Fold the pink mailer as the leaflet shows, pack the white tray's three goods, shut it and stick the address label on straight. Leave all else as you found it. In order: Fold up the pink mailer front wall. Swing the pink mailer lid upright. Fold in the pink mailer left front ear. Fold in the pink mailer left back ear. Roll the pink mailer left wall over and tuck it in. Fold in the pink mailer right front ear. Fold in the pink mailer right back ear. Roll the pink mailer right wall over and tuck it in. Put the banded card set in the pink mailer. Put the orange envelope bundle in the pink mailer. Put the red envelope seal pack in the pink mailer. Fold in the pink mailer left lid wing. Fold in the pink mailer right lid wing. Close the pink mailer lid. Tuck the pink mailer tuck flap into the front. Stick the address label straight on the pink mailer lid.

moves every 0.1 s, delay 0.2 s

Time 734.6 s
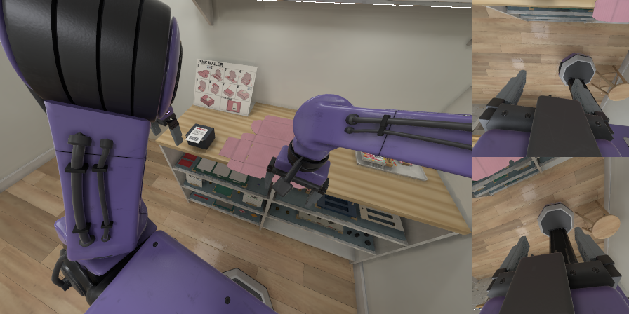C549 R532595300500600500587500451094e578515234 L439598355500600500587500451094e475513285 E530549

hold
B501500496
B502500487
B504500473
R502500500 B505500459
L503500500 B507500446
B509499436
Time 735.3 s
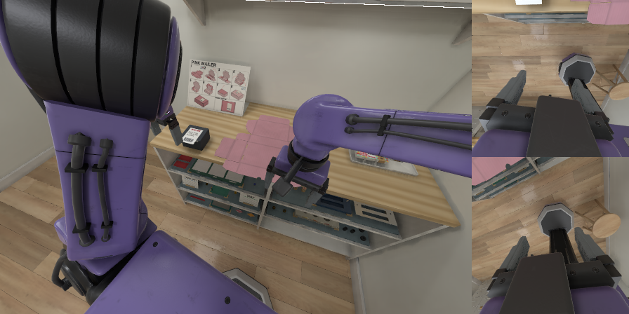C549 R532595300500600500587500451094e578515235 L439598355500600500587500451094e474513285 E530549

L502499500 B510499428
L502499501 B511499424
R501500499 B511499422
B511499422
B510499424
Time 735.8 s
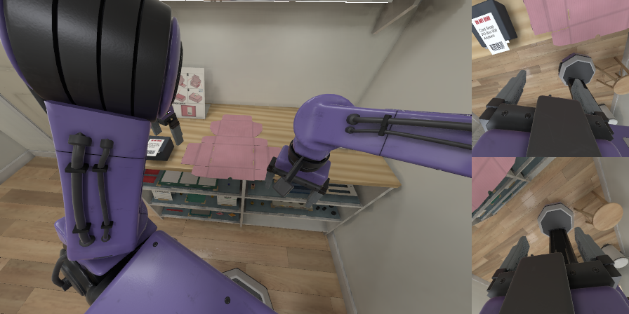C549 R532595300500600500587500451094e578515236 L440598355500600500587500451094e473513284 E530549

B510499429
B509499436
R499500500 L499500499 B508500447
B506500459
L498500499 B504500472
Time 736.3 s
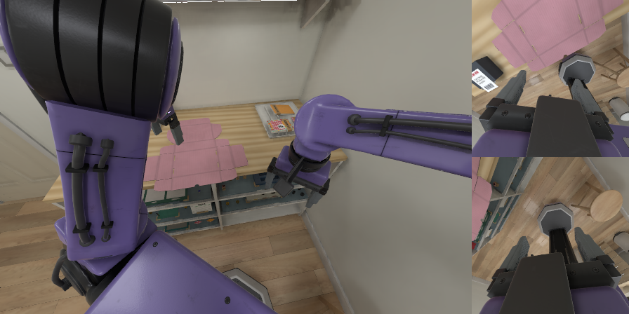C549 R532595299500600500587500451094e578515235 L440598355500600500587500451094e473513285 E530549

B502500485
R498499500 L497500499
B501500501
B503500501
B505500501
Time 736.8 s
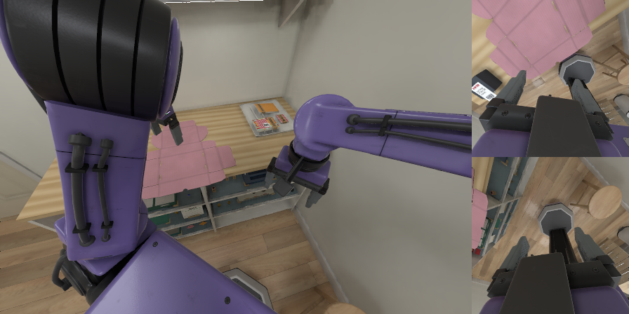C549 R532595300500600500587500451094e578515234 L439598355500600500587500451094e475513286 E530549

B506500501
B508500501
B509500501
B510500501
B510500502
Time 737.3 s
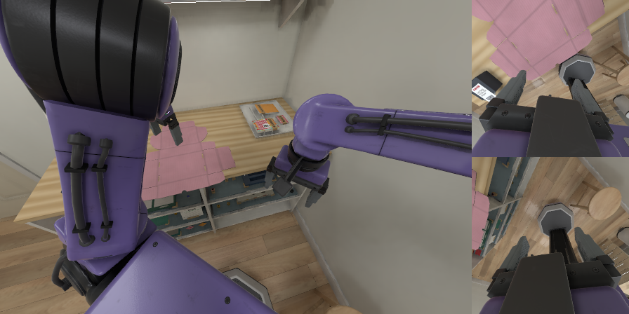C549 R532595300500600500587500451094e578515234 L439598355500600500587500451094e475513285 E530549

B510500502
B511500501
B511500501
B511500501
B510500501
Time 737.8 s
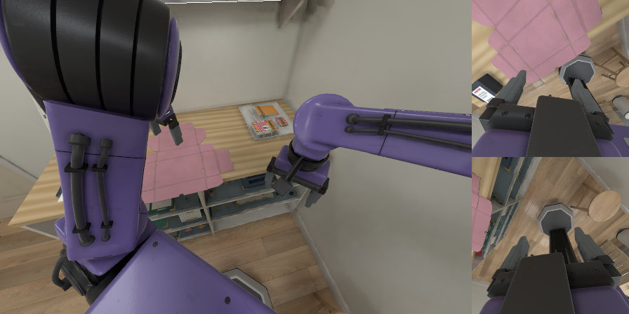C549 R532595300500600500587500451094e578515234 L439598355500600500587500451094e475513286 E530549

B509500501
B508500501
B507500501
B506500501
B505500500
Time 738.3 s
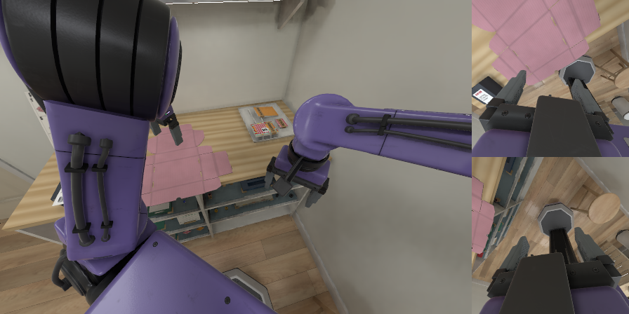C549 R532595300500600500587500451094e578515234 L439598355500600500587500451094e475513285 E530549

hold
hold
R500500499
hold
hold
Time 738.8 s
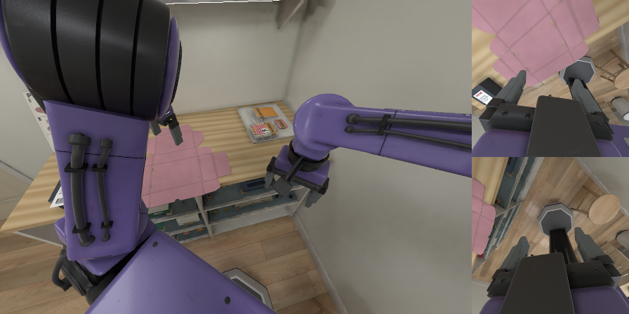C549 R532595300500600500587500451094e578515234 L439598355500600500587500451094e475513285 E530549

hold
hold
hold
hold
hold
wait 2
